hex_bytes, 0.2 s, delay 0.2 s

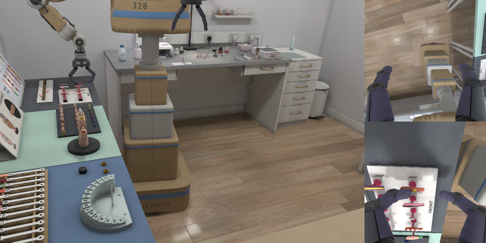R -528 598 1691, -1 100 0, 93 1 36, 48, tips 0 -33 130, 0 32 130. L 45 226 1448, 0 100 0, -98 0 -18, 126, tips 0 75 146, 0 -74 147. Base. Camera 1412, 2 43 90, 100 -5 0

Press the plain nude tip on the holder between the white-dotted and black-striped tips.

7C26E67718008037AACC880084D8018007B3800800800800800800800000800800800800800800800800800
